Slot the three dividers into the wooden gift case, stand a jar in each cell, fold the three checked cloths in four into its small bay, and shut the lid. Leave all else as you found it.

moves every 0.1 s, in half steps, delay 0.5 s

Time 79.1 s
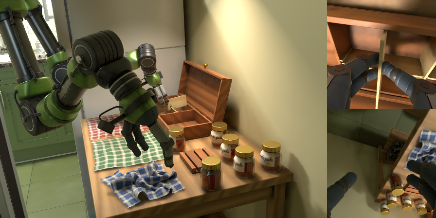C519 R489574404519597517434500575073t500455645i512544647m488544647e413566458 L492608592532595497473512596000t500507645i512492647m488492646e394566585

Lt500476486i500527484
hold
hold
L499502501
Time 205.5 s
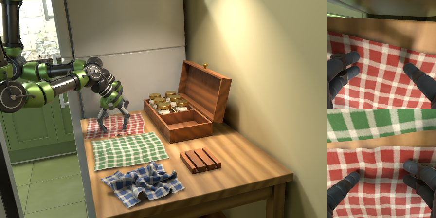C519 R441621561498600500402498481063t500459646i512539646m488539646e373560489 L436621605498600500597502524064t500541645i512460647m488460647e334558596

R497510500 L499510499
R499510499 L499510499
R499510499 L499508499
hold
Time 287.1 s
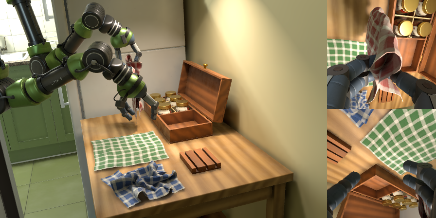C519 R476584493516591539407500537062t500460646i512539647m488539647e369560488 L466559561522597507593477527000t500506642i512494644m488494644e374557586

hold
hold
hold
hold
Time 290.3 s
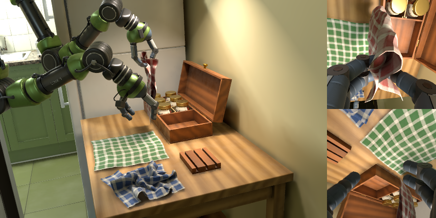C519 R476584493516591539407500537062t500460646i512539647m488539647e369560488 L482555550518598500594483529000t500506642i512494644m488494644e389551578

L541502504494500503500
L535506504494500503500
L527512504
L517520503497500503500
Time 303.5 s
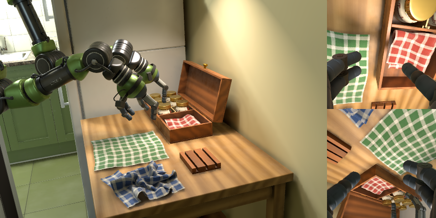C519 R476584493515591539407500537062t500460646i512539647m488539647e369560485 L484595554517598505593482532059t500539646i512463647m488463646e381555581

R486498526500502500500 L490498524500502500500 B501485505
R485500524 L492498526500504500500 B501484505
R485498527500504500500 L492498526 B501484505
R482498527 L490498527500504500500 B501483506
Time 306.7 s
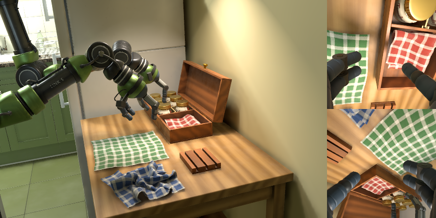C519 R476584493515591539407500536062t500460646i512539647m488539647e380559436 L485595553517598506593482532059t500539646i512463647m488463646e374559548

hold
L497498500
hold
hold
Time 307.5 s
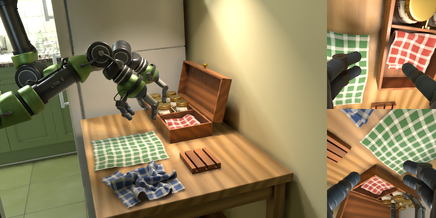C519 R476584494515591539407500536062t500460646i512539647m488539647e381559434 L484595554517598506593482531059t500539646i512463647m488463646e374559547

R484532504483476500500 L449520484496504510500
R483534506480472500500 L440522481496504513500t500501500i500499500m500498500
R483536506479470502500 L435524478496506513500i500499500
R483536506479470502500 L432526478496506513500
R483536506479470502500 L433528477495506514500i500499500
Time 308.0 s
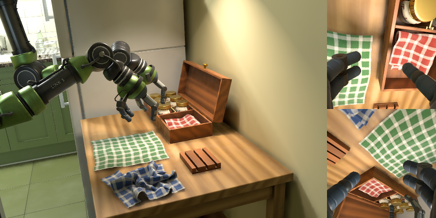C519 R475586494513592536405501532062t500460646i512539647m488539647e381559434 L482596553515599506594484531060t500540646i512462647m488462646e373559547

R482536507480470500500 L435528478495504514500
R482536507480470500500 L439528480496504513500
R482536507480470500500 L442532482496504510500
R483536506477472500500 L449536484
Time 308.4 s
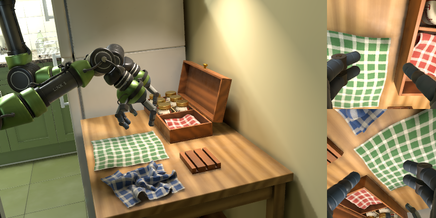C519 R473592494507596528401503516062t500460646i512539647m488539647e382559434 L472600550509600503595491529062t500540646i512462647m488461646e367560547

R483536506477472500500 L457538486499502504500
R483538506480472500500 L464540488
R480542506483474500500 L470540490
R479548504487480502500 L474540492
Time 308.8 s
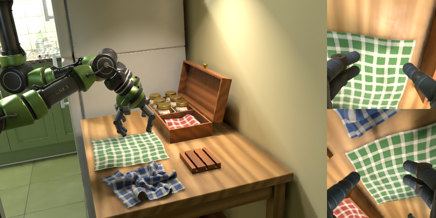C519 R470598495503598517400503499062t500460646i512539647m488539647e383559434 L462604546501600501596498526062t500540646i512461647m488461646e360560548

R479554502492488500500 L479538493
R480558500 L486534495
R484556499 L491530497
R490548499500500500500 L496524499
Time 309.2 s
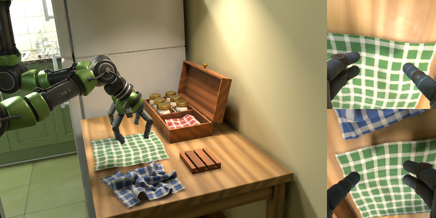C519 R468605496501600505402502482062t500460646i512539647m488539647e384559435 L455611544499600500597501525062t500540646i512461647m488461646e354559549

R494538500 L497520500
R497528500 L497514500
R497518500 L497510500
R499510499
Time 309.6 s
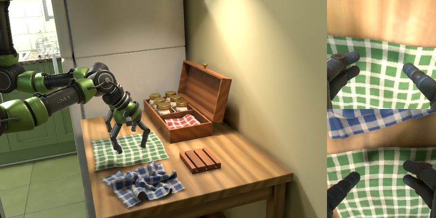C519 R464613497500600500403500475062t500460646i512539647m488539647e384559434 L452617543499600500597501525062t500540646i512461647m488461646e350559549

hold
hold
hold
hold
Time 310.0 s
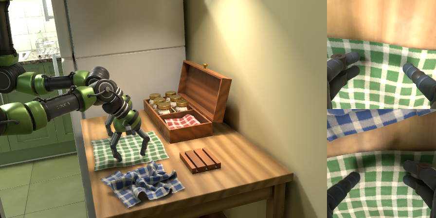C519 R464620497500600500403500475062t500460646i512539647m488539647e384559433 L452620543499600500597501525062t500540646i512461647m488461646e350559549

hold
L500498497
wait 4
R497502500 L499502499
R497506500 L499506499
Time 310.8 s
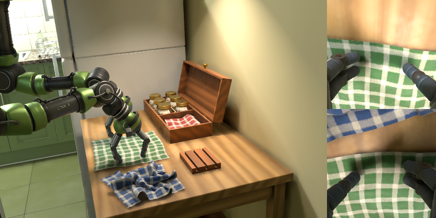C519 R464621496500600500403500475062t500460646i512539647m488539647e384559433 L452621543499600500597501525062t500540646i512461647m488461646e350559549

R497510500 L499510501499500501500
R497514500 L499512501
R497514500 L499512501
R497512500 L497512500
hold
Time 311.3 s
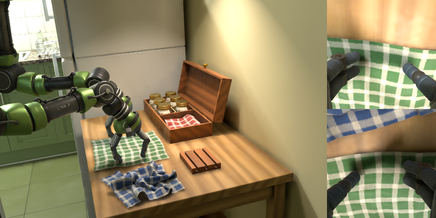C519 R464621496500600500403500475062t500460646i512539647m488539647e384559433 L452621543499600500597501525062t500540646i512461647m488461646e350559549

Lt500501500
R499506501500500500500m500501500
hold
Ri500501501 Li500499500
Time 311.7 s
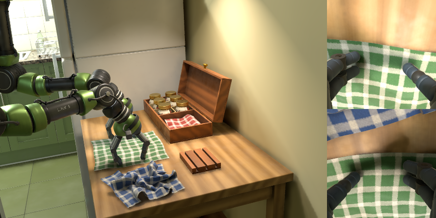C519 R464623497500600500403500475063t500460646i512539646m488539647e384559433 L452623543498600499597502525062t500540646i512461647m488461646e351559549

R499506499
Rt500504499i500497500m500497500 Lt500496500i500503500m500503500
Rt500513498i500490499m500490499 Lt500487498i500510499m500509499
Rt500524494i500482497m500482497 Lt500477495i500517497m500517497
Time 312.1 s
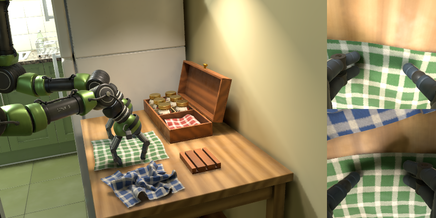C519 R464623497500600500403500475063t500460646i512539646m488539646e384559433 L452623543499600499597501525062t500540645i512461647m488461646e351559549

Rt500531490i500474494m500474494 Lt500468490i500526494m500525495
Rt500525492i500477495m500477495 Lt500475492i500523495m500522495
Rt500485505i500509503m500508503 Lt500487497i500514498m500514498
Rt500479508i500513505m500513505 Lt500498501i500504500m500505500
Rm500514504 Lt500510506i500493503m500494503
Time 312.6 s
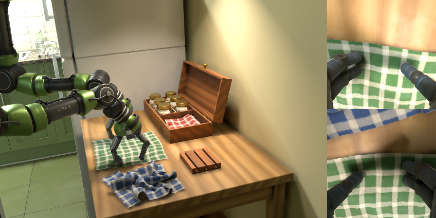C519 R463623497500600500403500475051t500467644i512535646m488535646e384559434 L452623543499600499597501525051t500534644i512466646m488466646e351559549

R496502499t500496502i500506503m500506503 Lt500518507i500487504m500487504
Rt500497502i500505503m500505502 L499500499500500503500t500519506i500486504m500486504
Rt500502500i500500501m500499501 L500500500t500510504i500492503m500493503
Rt500514496i500490498m500489498 Lt500506502i500495502m500497501
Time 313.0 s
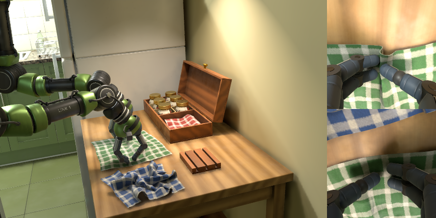C519 R464624497500600500403500475020t500482642i512519643m488519644e384559434 L452624543498600499597502525000t500506637i512489642m488489641e351559549

Rt500523491i500483494m500482494 Lt500504502
Rt500497502i500502501m500502501 Lt500505502i500498501
Rt500488504i500509503
Ri500511503 Lt500506502
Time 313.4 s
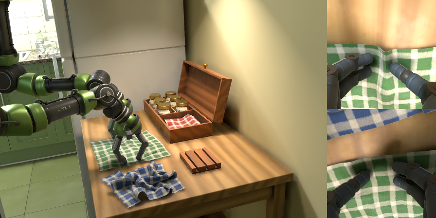C519 R464623497500600500403500475032t500475645i512523646m488524646e384559434 L452624543498600499597503525027t500522644i512478645m488477646e351559549

Rt500490502i500509502m500509502 Lt500506502
Rt500493502i500508502m500507502 Lt500506502
Rt500494502i500507502m500507502 Lt500506502
R500500500t500495502i500507502m500507502 L500500500t500507502
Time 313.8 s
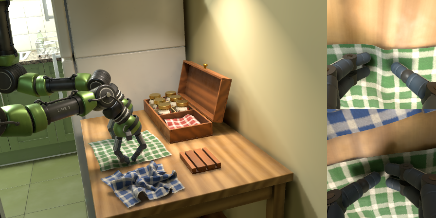C519 R464624497500600500403500475012t500486642i512515644m488515644e384559433 L452623543497600499597503525030t500522645i512476647m488476646e351559549

Rt500495501 Li500500501
Rm500506501 Li500501500
Lt500505501
Li500501499
hold
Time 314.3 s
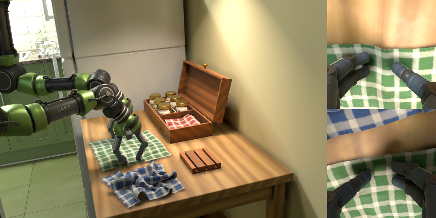C519 R464623497500600500403500475029t500476645i512523646m488522646e384559433 L452623543497600499597503525031t500523645i512475647m488476646e351559549

R496502499500500497500t500500501i500502501m500502500 L500502500500500497500
R496502499503500494500m500501500 L499500499501500493500
R496500499503500489500t500501500i500501501 L496500499503500486500t500503500
R494500497504500484500i500501501m500499501 L494498497505500480500
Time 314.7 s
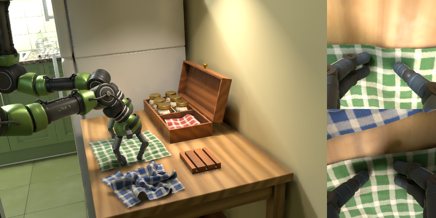C519 R464623497500600500403500475036t500473646i512526647m488526647e384559434 L452623543497600499597503525033t500526646i512476647m488476646e351559549

R493500499504500484500t500502499 L493498499507500479500t500498499
R493502499504500484500i500500501m500498500 L496498499505500483500t500496499
R493504499m500498500 L494500497504502487500
R489506497503500491500m500498500 L493502499
R483506495503502494500i500501500m500498500 L487504496500502494500
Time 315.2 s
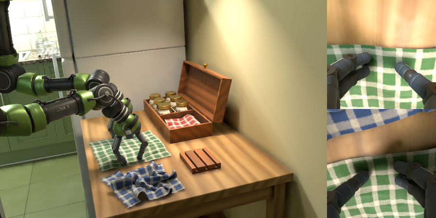C519 R464623497503600501403503475037t500473647i512526647m488527647e383559433 L452623543500600500597500525036t500529647i512476647m488476646e350559549

R476506490 L482502496500502494500t500499500i500498501
R472506489501504496500m500501500 L476502493m500499501
R467504488501504496500 L473502493501502496500
R466504489500504494500i500505502 L473502490501502496500i500496501m500498501
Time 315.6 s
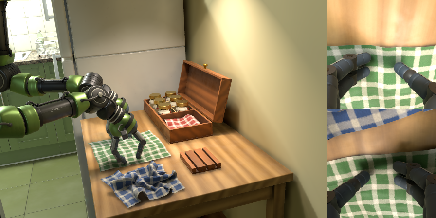C519 R463622497511599503404511475033t500474646i512524647m488525647e381558429 L452623543511599503596489525033t500527646i512476646m488476646e344558550

R466504489i500506502m500504501 L474502492501502496500i500495501
R467504488500502494500m500504501 L474502492501502496500m500497501
R467504488501504496500i500507502m500505501 L474502492501502496500
R467504488501504496500i500508502m500505501 L473502493501502496500i500495501
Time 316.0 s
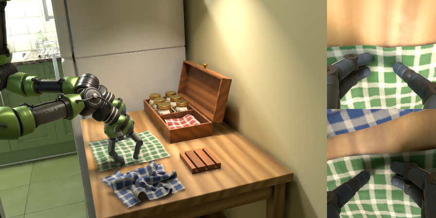C519 R460623496513599504404514476030t500474646i512521646m488521646e379557426 L449623542514599503596486524031t500525645i512478646m488477646e341557551

R467504488501504496500m500506501 L473502493500502494500m500497501
R469504489501502496500i500508502 L476502493i500496502m500496501
R472504489501502496500i500508502 L477502495501500496500
R480504492i500508502 L483504495
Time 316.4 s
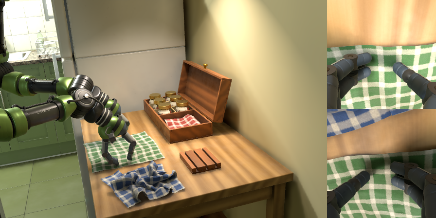C519 R455623495516599504404517478030t500474646i512521646m488521646e377556422 L446622541516599504596483522031t500525645i512477646m488477646e337556553

Ri500508502m500505501 L489504497501500499500i500496501
Ri500508502m500504502 Li500495501
Ri500508502
Ri500508502
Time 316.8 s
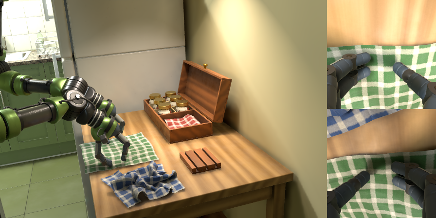C519 R451622493519598504404519480031t500474646i512522646m488523646e376555417 L442622540519598504596481521032t500525645i512476646m488477647e332555555

Ri500508502
R497506497
R496504496 L497500500i500495501
R493500496 L494496500
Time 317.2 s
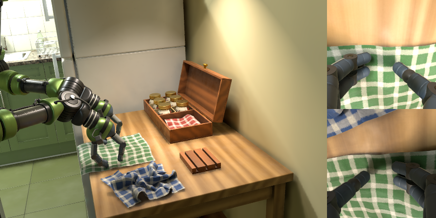C519 R448622493520598505404521480032t500474646i512523646m488524646e376554414 L440622539520598505596479521032t500525645i512477647m488476647e331554557

R493496496 L491492497
R490490496t500499500i500508502m500505501 L489486497t500502500i500495501m500497500
R487486496500500497500m500504500 L483484495500500497500i500498500m500500499
R483484495501500496500t500497500i500506500m500502499 L476482493501498493500t500503500i500500499m500499499
R472484492501498490500i500499499m500499499 L463486489503498489500
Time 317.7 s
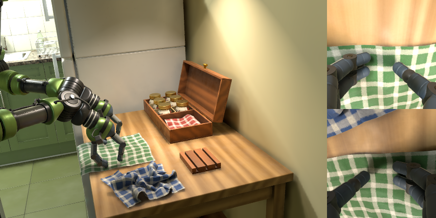C519 R448622492520598505404521480033t500474646i512525647m488524647e376554414 L440622539520598504596479521033t500525645i512475647m488475647e331554557

R460488489504496484500t500496500i500498498m500501499 L452488486504496484500t500503500i500499499m500497500
R450488488505494480500i500497499 L443490484504496482500i500499500
R447490485505494477500t500496500i500500499m500503500 L440492484505496480500t500504500i500497500m500497500
R446490486505494477500 L442492482505496480500
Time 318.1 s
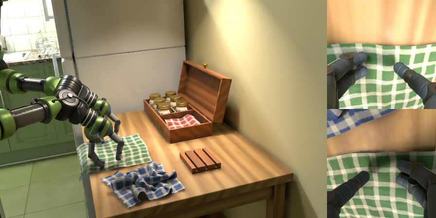C519 R446620492521598505404521480040t500474646i512532649m488529648e376554413 L438620539521598505595479521038t500527646i512471648m488473647e329554558

R448492488505494477500t500496500i500503500m500504500 L443492484505496480500t500504500i500496500m500496500
R449492486505494477500i500503500 L443492484505496480500
R450492488505494477500 L445492485504496479500m500497500
R452496486505494480500 L446494484505496480500
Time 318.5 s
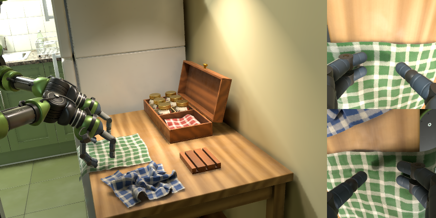C519 R440618490529596507407530479043t500470646i512530647m488529647e378551405 L430618536529596507593470523042t500530646i512471647m488471646e324550566

R455500489505494486500 L447496485504496482500t500501500i500499500
R460510489503496491500 L452506486
R466518489 L459514488501498493500
R473524490 L467522490
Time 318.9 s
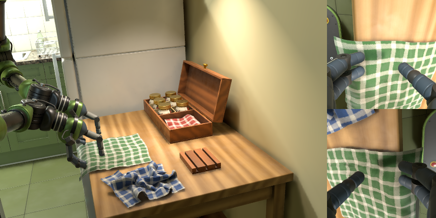C519 R432617488541591511412542477050t500466646i512533647m488533647e390548396 L421617534539591511588459523049t500534646i512467647m488468646e327546582

R480526495 L474526492
R489524497 L483526495
R493520499t500501500i500499500m500499500 L491524497t500499500i500501500m500501500
R497524500 L496526499
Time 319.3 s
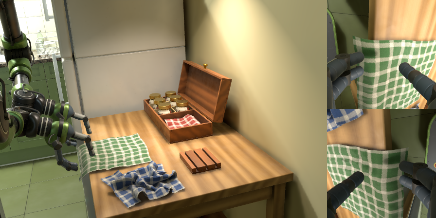C519 R425617486548587515417550476051t500466646i512534647m488534647e406547396 L413616532548587513583450524051t500534646i512467647m488467646e343545595

R500528500 L500530500t500497500i500503500m500503500
R509524503t500506499i500495499m500495499 L507526501t500494499i500505500m500504500
R516516504t500504500i500497500m500496500 L516518504t500497500i500503500m500503500
R524508507t500506499i500495499m500495499 L524508507t500495499i500504499m500504499
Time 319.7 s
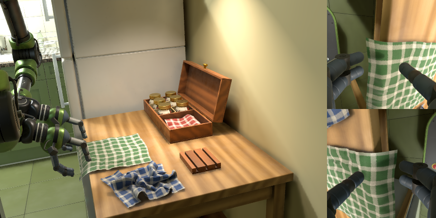C519 R422621485548586514417550475051t500466646i512534647m488534647e410548399 L409620531549586514583449524051t500535646i512467647m488467646e352546596

R528504508t500514496i500489498m500489498 L530504510t500487497i500510498m500511498
R530500510t500504500i500496500m500496500 L530500510t500496500i500504500m500504500
R528498508t500501500 L527498510t500497501i500504501m500503501
R520494505t500508498i500493499m500493499 L520494505t500501501i500500501
